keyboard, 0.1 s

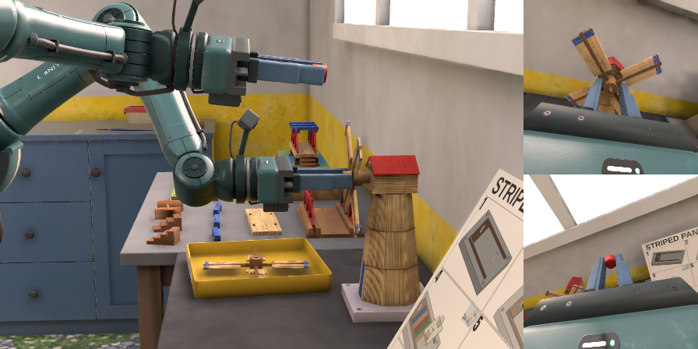R 56 61 911, 99 11 4, 2 11 -99, 19. L 113 226 1130, 100 0 3, 3 0 -100, 31. Camera 420, 0 19 98, 100 1 0

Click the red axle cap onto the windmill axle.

R> x19 L> z7
